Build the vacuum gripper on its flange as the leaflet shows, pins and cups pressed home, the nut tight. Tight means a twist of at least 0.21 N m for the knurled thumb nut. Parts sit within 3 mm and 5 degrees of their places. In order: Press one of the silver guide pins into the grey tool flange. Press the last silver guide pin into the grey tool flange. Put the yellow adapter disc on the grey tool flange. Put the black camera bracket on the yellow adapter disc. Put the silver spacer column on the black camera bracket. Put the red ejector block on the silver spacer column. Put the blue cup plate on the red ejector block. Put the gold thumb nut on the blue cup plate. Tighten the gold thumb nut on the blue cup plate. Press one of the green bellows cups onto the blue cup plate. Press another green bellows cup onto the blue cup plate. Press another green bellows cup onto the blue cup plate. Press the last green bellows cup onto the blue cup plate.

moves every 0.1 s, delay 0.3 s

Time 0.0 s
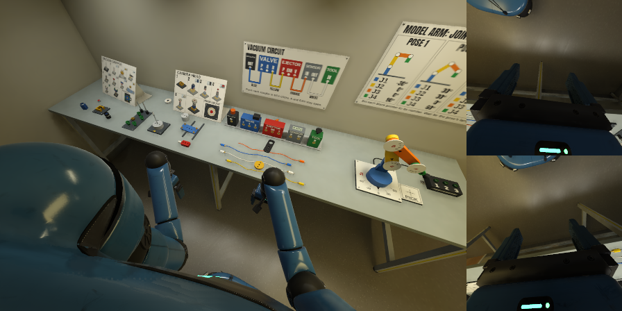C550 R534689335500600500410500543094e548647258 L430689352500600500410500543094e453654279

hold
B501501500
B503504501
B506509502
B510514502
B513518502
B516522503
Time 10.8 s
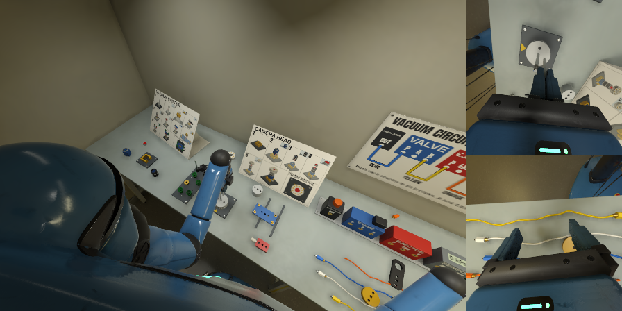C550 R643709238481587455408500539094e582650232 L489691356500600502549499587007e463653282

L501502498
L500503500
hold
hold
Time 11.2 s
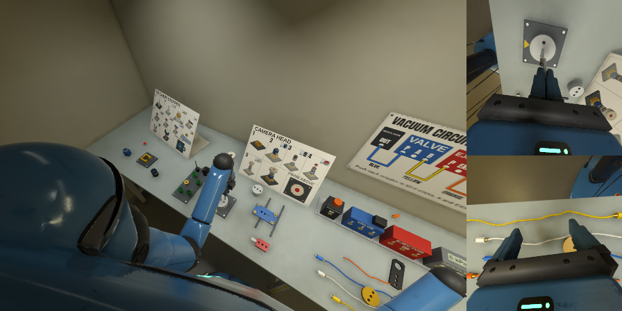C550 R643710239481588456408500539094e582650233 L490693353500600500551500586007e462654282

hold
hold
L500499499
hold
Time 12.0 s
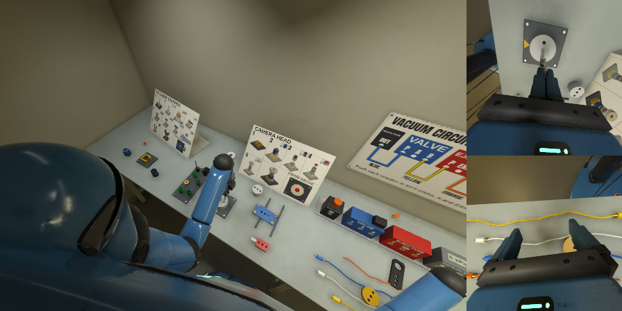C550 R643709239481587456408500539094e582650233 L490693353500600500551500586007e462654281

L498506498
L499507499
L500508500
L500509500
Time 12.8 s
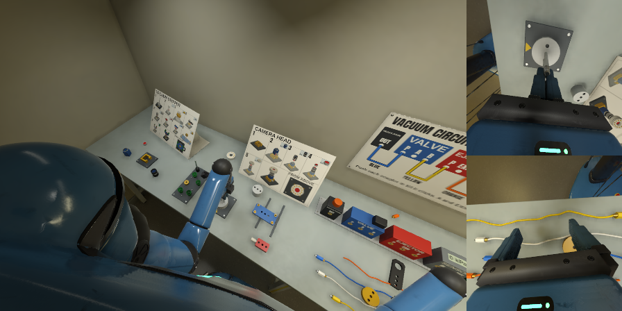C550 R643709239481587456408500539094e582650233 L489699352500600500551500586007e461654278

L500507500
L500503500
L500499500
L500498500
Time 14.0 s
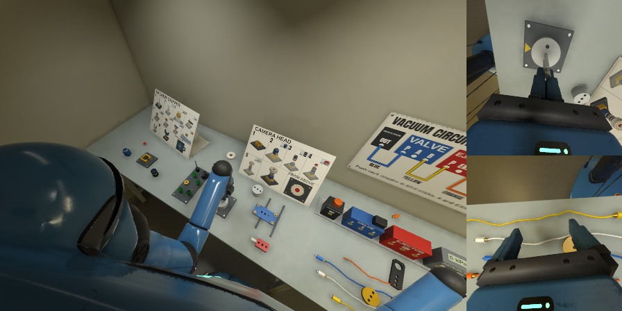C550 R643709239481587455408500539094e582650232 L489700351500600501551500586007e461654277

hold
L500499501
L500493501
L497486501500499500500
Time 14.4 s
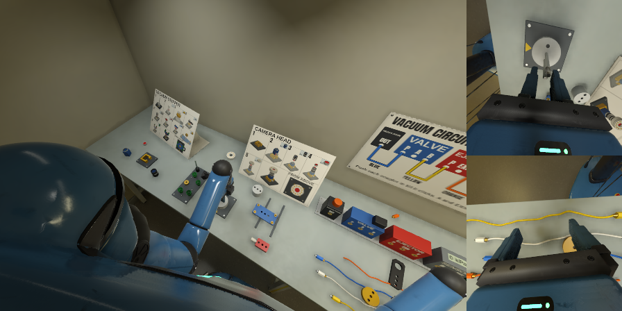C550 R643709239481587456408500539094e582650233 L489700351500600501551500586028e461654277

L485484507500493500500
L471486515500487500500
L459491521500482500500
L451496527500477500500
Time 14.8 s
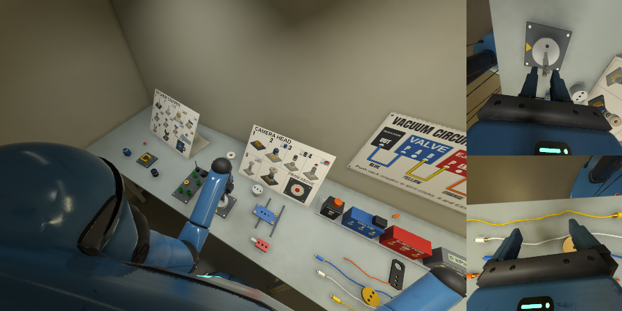C550 R643709239481587455408500539094e582650232 L488696352500600501550500587028e461654278

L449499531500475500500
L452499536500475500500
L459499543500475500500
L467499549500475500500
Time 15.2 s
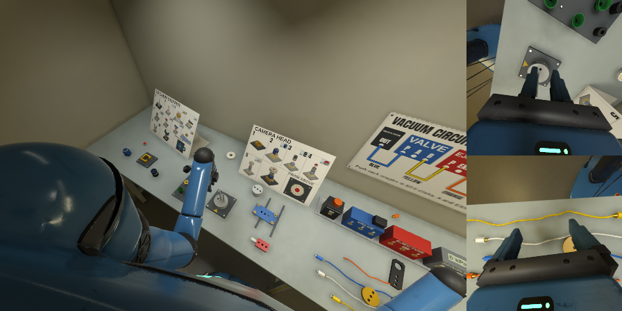C550 R643709239481587456408500539094e582650233 L469692362500600500521500598028e460653284

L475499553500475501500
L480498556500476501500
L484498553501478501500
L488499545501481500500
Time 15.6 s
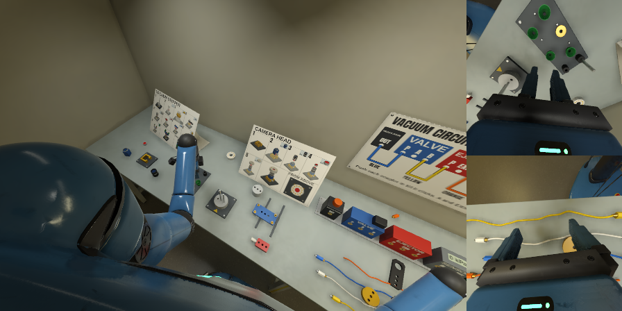C550 R643709239481587456408500539094e582650233 L451692384501600500479500598028e455646306

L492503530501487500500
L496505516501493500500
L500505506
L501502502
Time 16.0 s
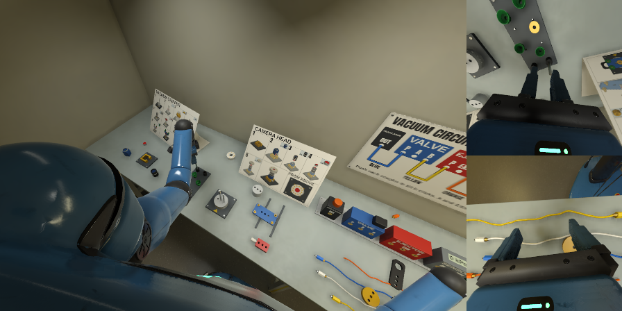C550 R643709239481587455408500539094e582650232 L445692402501600500454501589028e452637321

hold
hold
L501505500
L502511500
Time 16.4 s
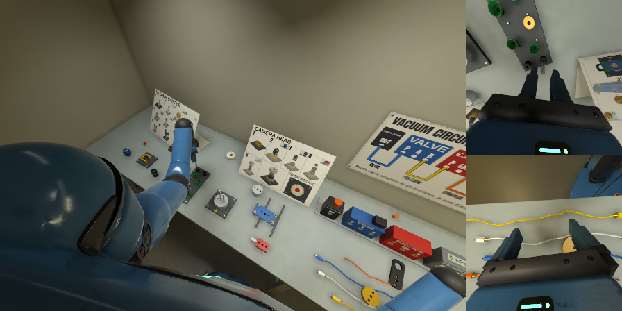C550 R643709239481587456408500539094e582650233 L444694405500600500450500587028e452633326

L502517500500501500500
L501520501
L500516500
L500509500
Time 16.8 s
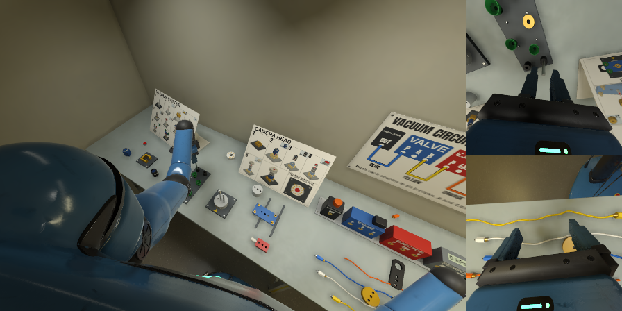C550 R643709239481587456408500539094e582650232 L445697405500600500451500587028e452633325

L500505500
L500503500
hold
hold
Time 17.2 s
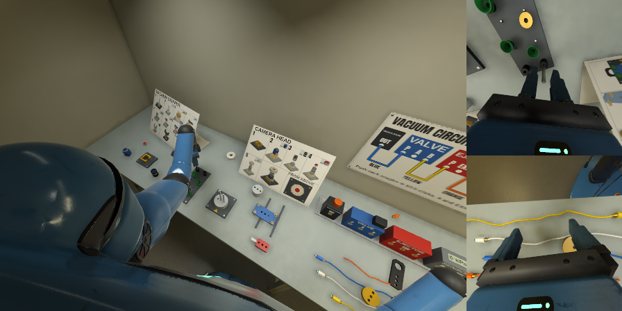C550 R643709239481587455408500539094e582650232 L445704405500600500451500587028e452632326

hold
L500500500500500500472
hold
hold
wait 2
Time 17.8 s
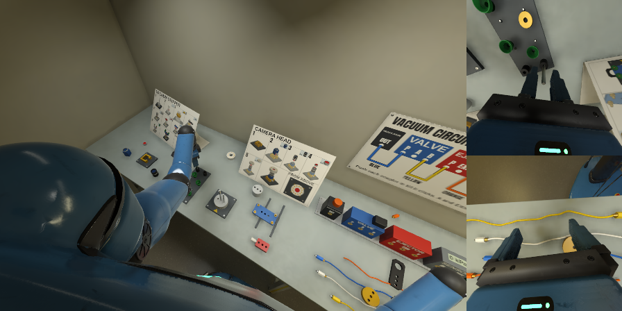C550 R643709239481587456408500539094e582650232 L445704405500600500451500587028e452632326

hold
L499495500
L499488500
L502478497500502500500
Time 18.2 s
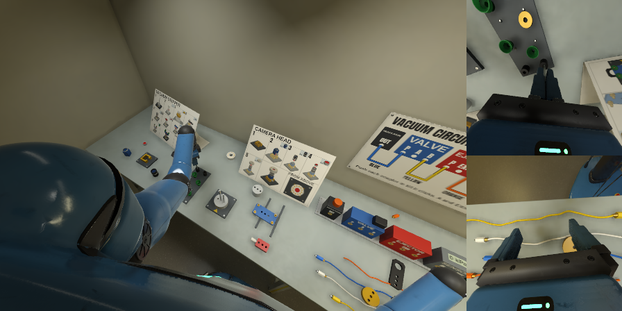C550 R643709239481587456408500539094e582650232 L445704405500600500451500587007e452632326

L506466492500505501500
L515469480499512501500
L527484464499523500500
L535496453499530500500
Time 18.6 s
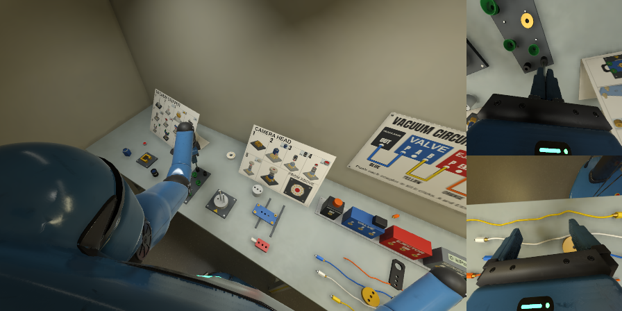C550 R643709239481587455408500539094e582650232 L446697404500600501453499588007e452633325

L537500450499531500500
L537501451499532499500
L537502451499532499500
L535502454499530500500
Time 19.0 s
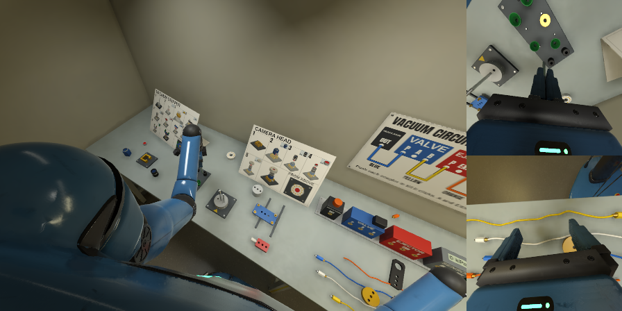C550 R643709239481587455408500539094e582650232 L460690386499600501493499600007e458646307

L532502458499528500500
L526501466499522499500
L517501477500515499500
L509502488500509500500
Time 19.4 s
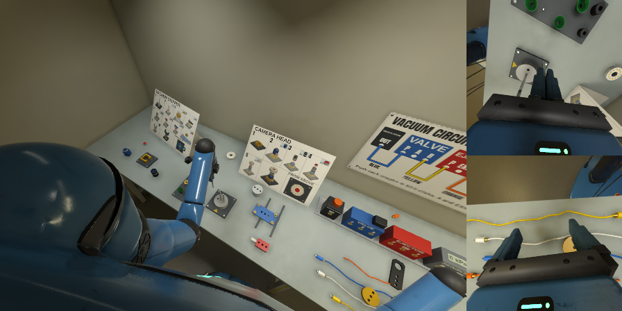C550 R643709239481587455408500539094e582650232 L474691368500600500533500594007e461651294

L504504495
L501504499
L500503500
L500502500
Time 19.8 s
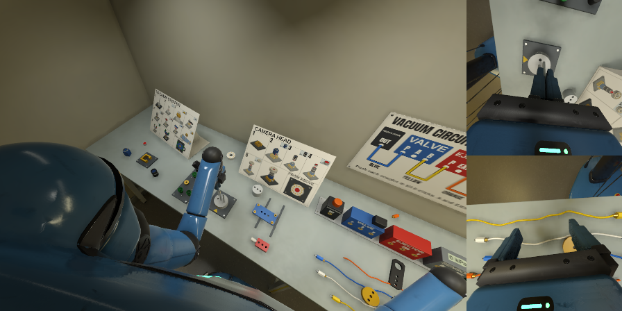C550 R643709239481587456408500539094e582650233 L480691360500600500551500586007e462653285

hold
hold
hold
L497503497
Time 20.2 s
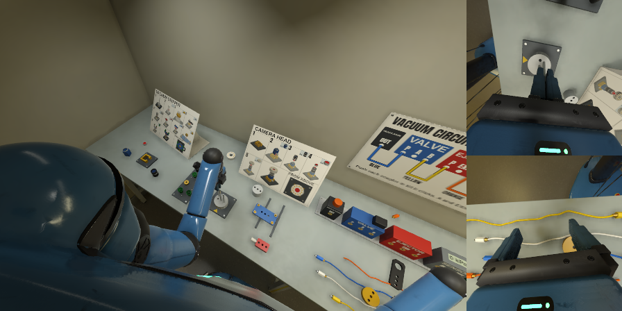C550 R643709239481587456408500539094e582650232 L480693360500600500551500586007e462653284

L496505494
L496506494
L497506496
L499506498
L500506499
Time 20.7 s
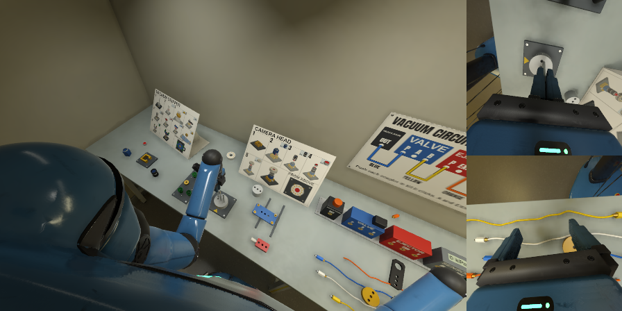C550 R643709239481587455408500539094e582650232 L479694358500600500551500586007e461654283

L500507500
L499508500
L499509500
L499509500
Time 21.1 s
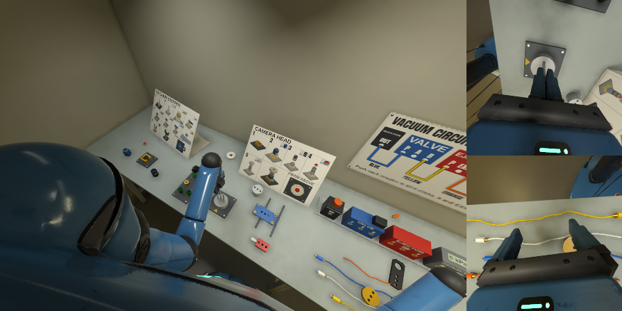C550 R643709239481587456408500539094e582650233 L479697357500600500551500586007e461654281

L499511500
L499513500
L499510500
hold
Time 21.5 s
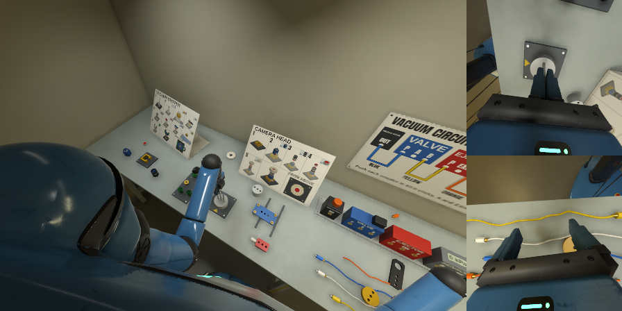C550 R643710239481588456408500539094e582650233 L479699358500600500551500586007e460654281

L499505500
L499501500
hold
L499500499
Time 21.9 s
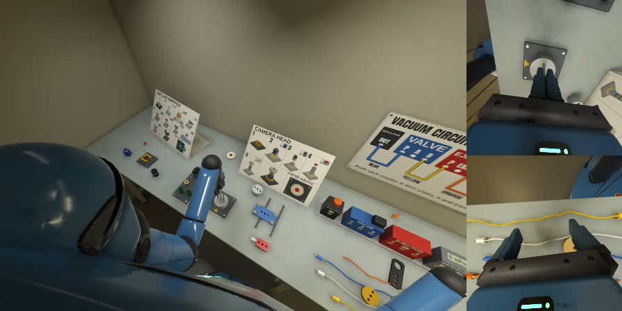C550 R643710239481588456408500539094e582650234 L479700358500600501551499586007e460654282

hold
hold
R499499500500500500481 L499500500500500500540
L499500500499500500540
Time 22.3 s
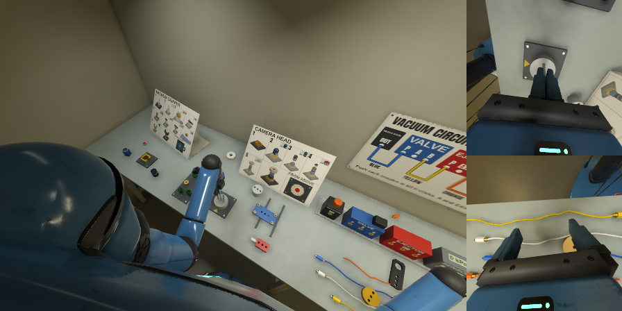C550 R643709239481587455408500539094e582650232 L479700357500600500551500586007e460654280

L500500500499500501540
R500500500 L500500500500500501540
L500500500500500500540
L500500500500500500533
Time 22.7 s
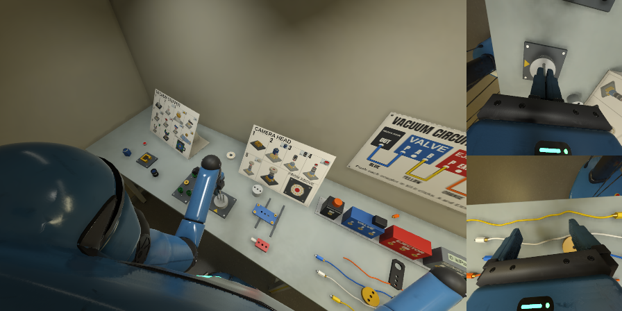C550 R643709239481587455408500539092e582650233 L479700357501600500551499586009e460654280

hold
hold
R500500501 L500499500
R497500505500501499500 L500493500
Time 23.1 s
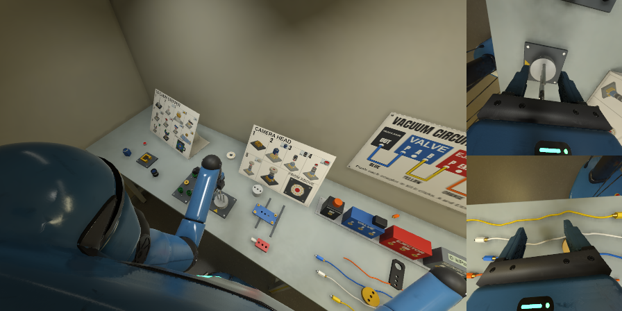C550 R643709239481587455408500539075e582650233 L479700357500600500551500586071e460654281

R494501511501503498500 L497486500
R488503521502506498500 L485483501
R483505529502509497500 L470484502
R482506533502510497500 L456489503
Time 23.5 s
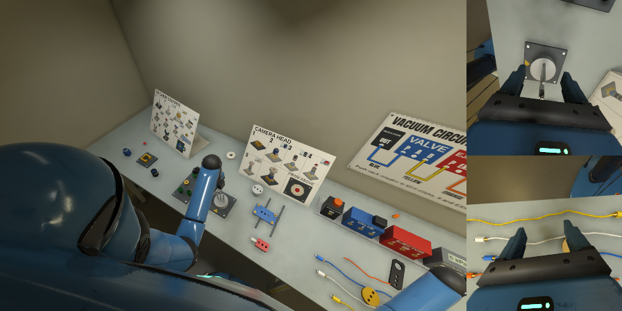C550 R642709240481588456409501541075e581650233 L479698357500600500551500586071e460654281

R483505531503510498500 L446494505
R488504521502507498500 L443496505
R494504510501504499500 L444496505
R498504503 L448496504
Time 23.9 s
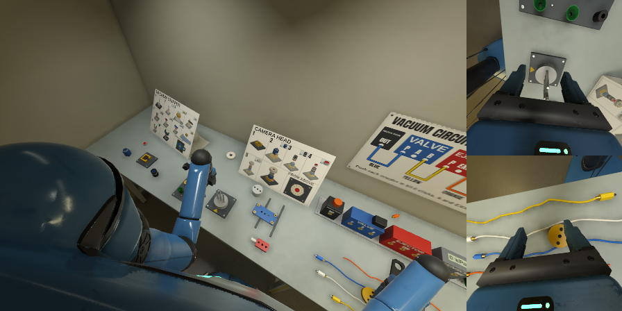C550 R636712251480590460414503551075e579650235 L467692358500600500551500586071e458654281

R500502500 L456496503
L469497502
L480499502
L490499501
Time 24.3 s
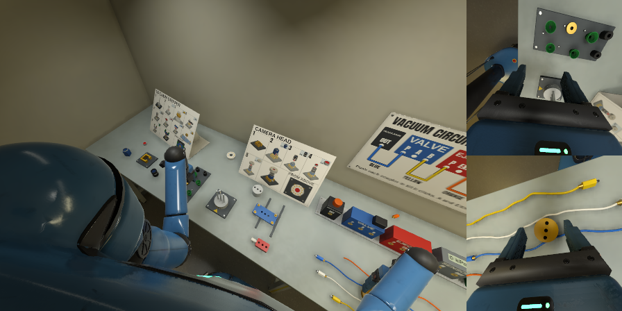C550 R633713257478591464418503557075e579650236 L443691360501600500551500586071e455653284

hold
hold
hold
hold
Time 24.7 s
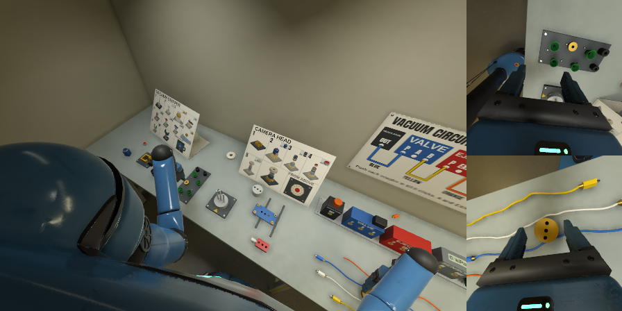C550 R633713257478591464418503557075e579650236 L433690361500600500551500586071e452653286

R500504500499500501500
R499509499498501503500
R499515499498501504500
R500518499498501504500
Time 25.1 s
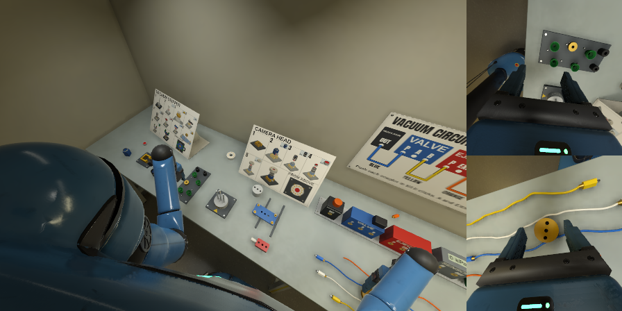C550 R633714257478591464418503557075e579650236 L433690361500600500551500586071e452653286

R500514499498501503500
R500508500 L500500500
R499505500
R499503500
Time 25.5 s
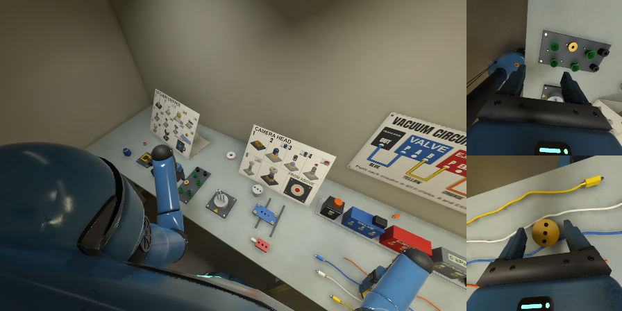C550 R633720257473588461418501558075e583649238 L433690361500600500551500586071e452653286

hold
hold
hold
R501500500500500500460
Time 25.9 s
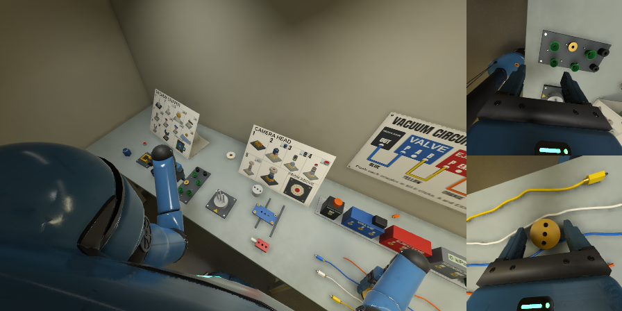C550 R632723257472587460419500558075e584648239 L433690361500600500551500586071e452653286

R500500500500500500460
R500500500500500500460
hold
hold
hold
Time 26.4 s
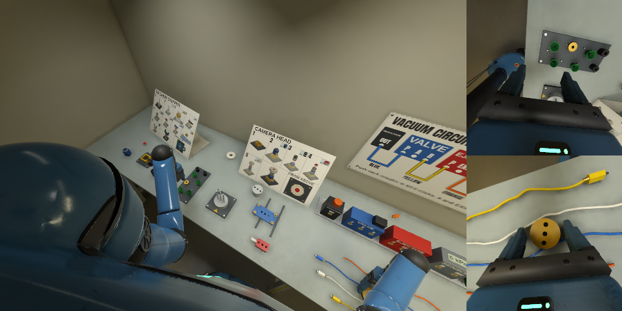C550 R632723257472587460419500558075e584648239 L432690361500600500551500586071e452653286

hold
R500500500500500500460
R500500500500500500490
R500500500500500500490
R500495500500500500490
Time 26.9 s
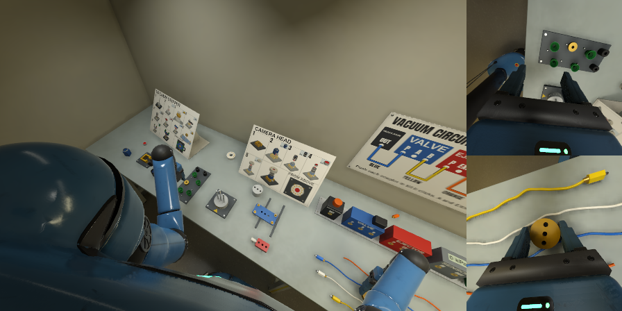C550 R633723257472587460419500558059e585648239 L433690361500600500551500586071e452653286

R500487500
R495480506504502497500
R485476515510504493500
R473475524512506490500
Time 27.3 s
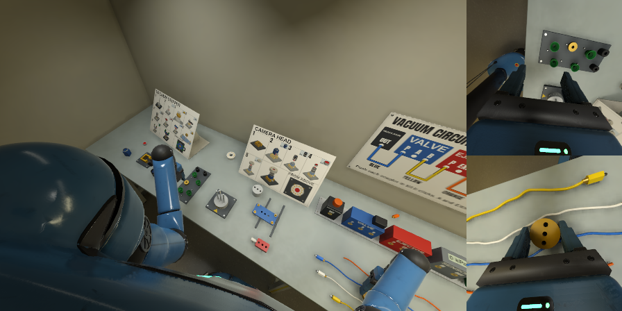C550 R633721257472587460419500558059e584648239 L432690361500600500551500586071e452653286

R461478531511509491500
R453483536508511493500
R449486538505512496500
R448487538504512498500
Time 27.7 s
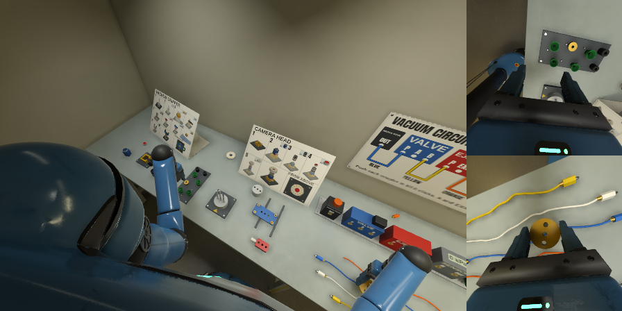C550 R624711265481595475423501564059e573652233 L432690361500600500551500586071e452653286

R449487538504512499500
R448487537503513500500
R446488536503514501500
R445488536502514502500
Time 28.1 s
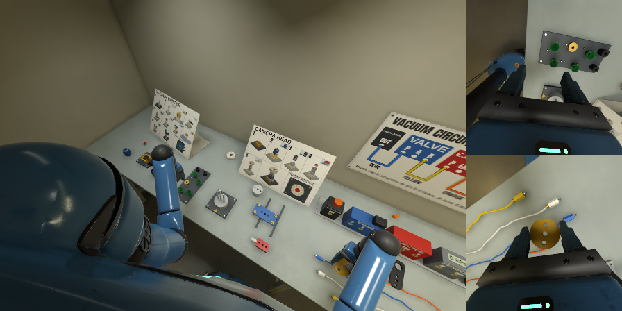C550 R602705281484598485436501577059e562654228 L433690361500600500551500586071e452653286

R445488535500515504500
R444488535500516506500
R444488535500516506500
R444488535500516506500
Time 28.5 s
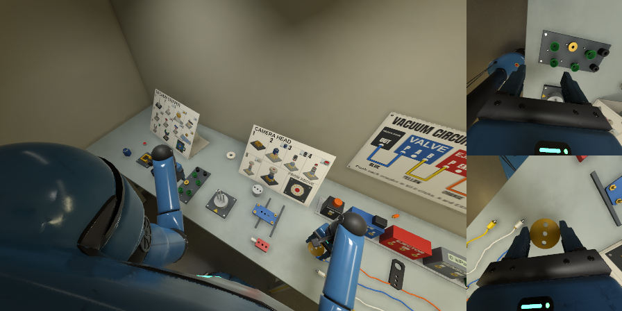C550 R579699297481598492453498588059e559655229 L433690361500600500551500586071e452653287

R444488535501516506500
R443488534501516507500
R443488534500516507500
R444488535499516507500
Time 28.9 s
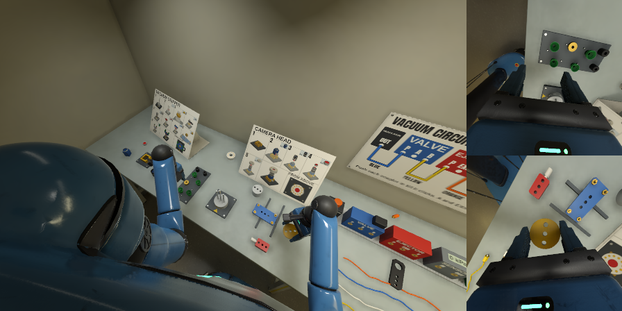C550 R554694312472596497475496597059e557654235 L432690361500600500551500586071e452653286

R444488535499516508500
R443488535499516508500
R443488535499515508500
R443489534499514507500
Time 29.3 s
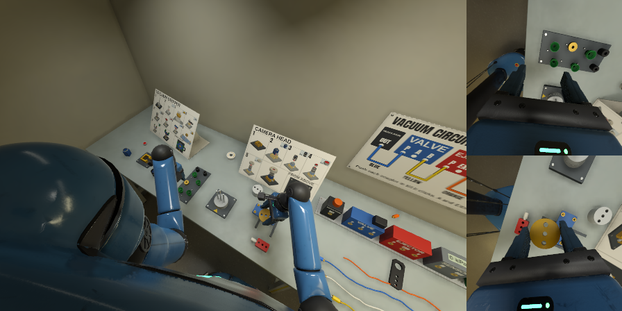C550 R530689327463593504499495600059e554652245 L433690361500600500551500586071e452653286

R444491534499511506500
R446493533499508504500
R451496530500504503500
R459498525500502502500
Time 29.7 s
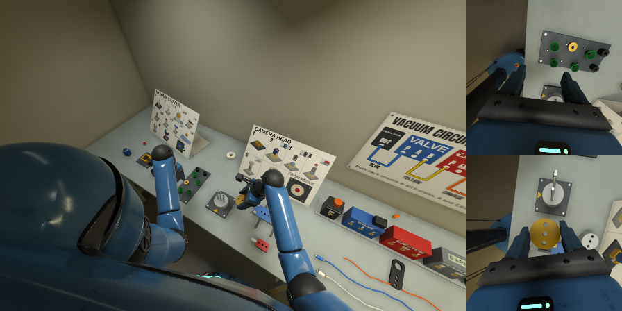C550 R502684343455589511522499597059e546645260 L433690361500600500551500586071e452653286

R471499517
R483500510
R493502504
R499502501
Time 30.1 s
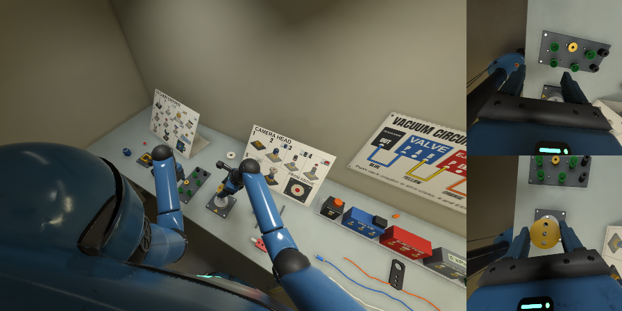C550 R484683354453587512526501597059e538637271 L433690361500600500551500586071e452653286

R500502500
R500502500
hold
L500500500
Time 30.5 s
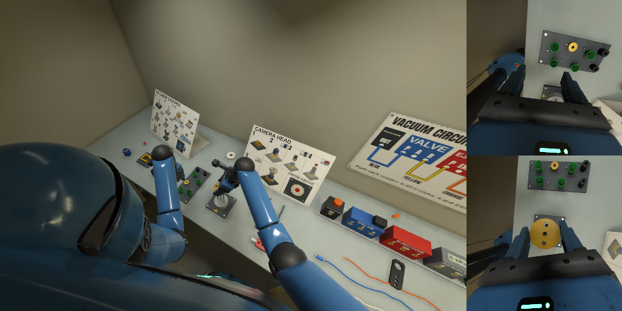C550 R482684355453587512526501596059e536636272 L433690361500600500551500586071e452653286

R500500500
hold
hold
hold
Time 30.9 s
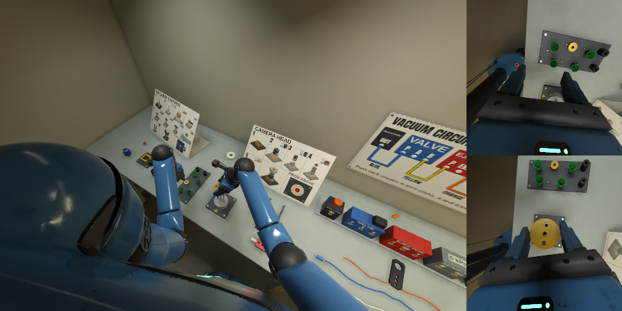C550 R482685355453587512526501596059e536636272 L433690361500600500551500586071e452653286

hold
R500500499
R500502498500501499500
R500504498
R500505499
R500505500
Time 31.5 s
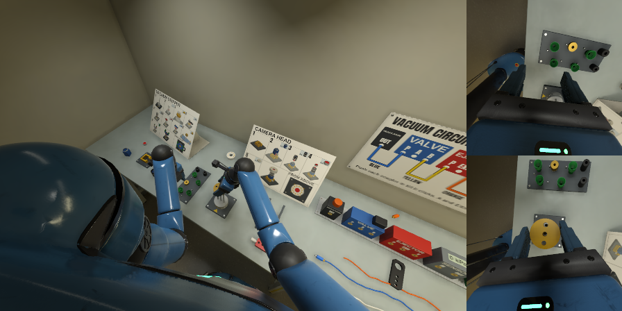C550 R482686355453588513527501596059e536637272 L433690361500600500551500586071e452653286

R500505500
R500505500
R500505500
R500505500
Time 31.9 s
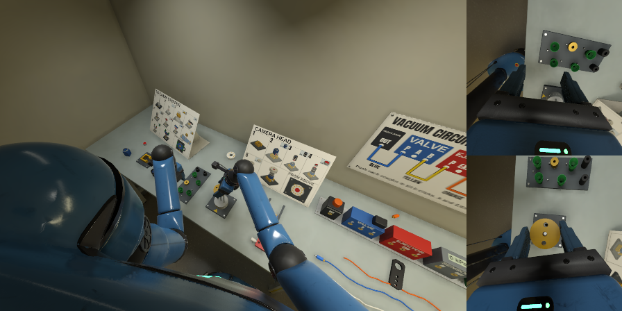C550 R482688355454588513527500596059e536637272 L433690361500600500551500586071e452653286

R500505499
R500505499
R500505500
R500505500
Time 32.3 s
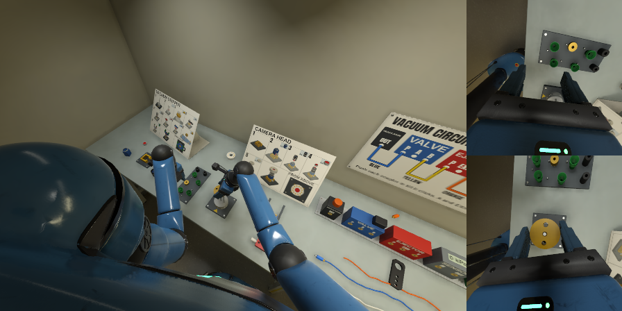C550 R482691355454588513527500596059e536637272 L433690361500600500551500586071e452653286

R501505500
R501504499
R500502500
R500500500
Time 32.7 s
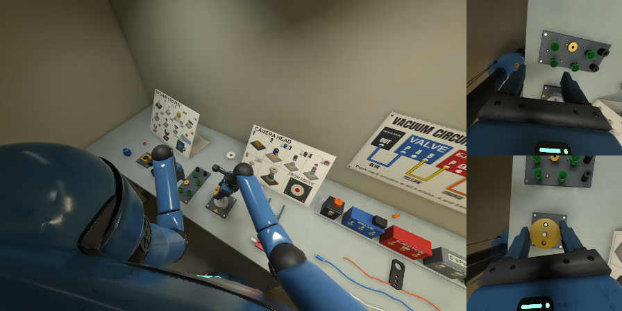C550 R482693355454588513527500596059e536636272 L433690361500600500551500586071e452653286

hold
hold
R500509499
R500520499
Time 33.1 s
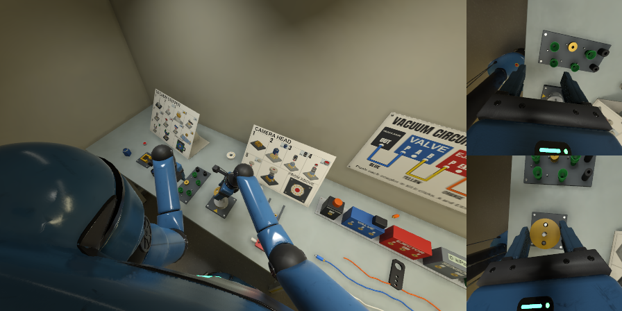C550 R482694355454588513527500596059e536636272 L433690361500600500551500586071e452653286

R500524500
R500524500
R500524499
R500524499
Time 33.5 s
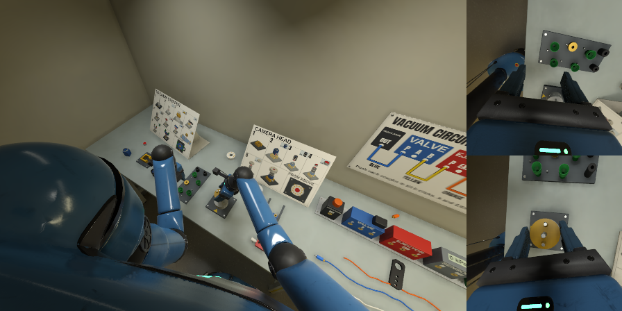C550 R482701355454588513527501596059e536636273 L433690361500600500551500586071e452653286

R500519500
R501513500
R501506500
R500502500
